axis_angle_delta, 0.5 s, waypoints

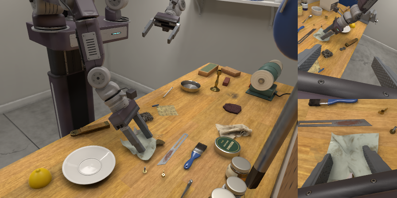R 610 -204 918, 58 22 -79, 35 -94 0, 66. L 382 124 1180, 21 -87 -44, -96 -27 8, 110. Camera 949 -641 1395, -53 69 -49, 77 63 6

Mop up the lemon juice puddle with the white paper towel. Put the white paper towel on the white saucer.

right position: 0.3 -1.5 -0.1; rotation: -0.53 0.69 -0.50 0.4; gripper: 6.6
left position: 0.0 0.0 0.0; rotation: 0.61 -0.79 -0.02 0.1
